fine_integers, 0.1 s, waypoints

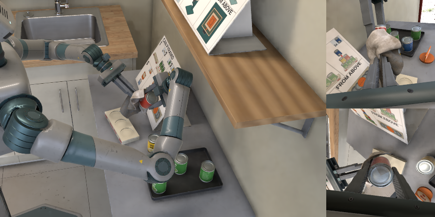R 596 -32 230, -16 61 -78, -1 -79 -61, 57. L 565 41 209, 44 -75 -50, -89 -43 -14, 9. Base. Camera 7 -1086 1225, 40 64 -65, 87 -49 6
59586,-3243,22953,-24731,-576,2061,5742,56484,4127,20909,19806,-13672,12554,857,0,0,0

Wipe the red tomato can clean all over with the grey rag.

59561,-3246,23044,-24725,-526,2035,4724,56528,4112,20937,19836,-13774,12439,603,25,15,1
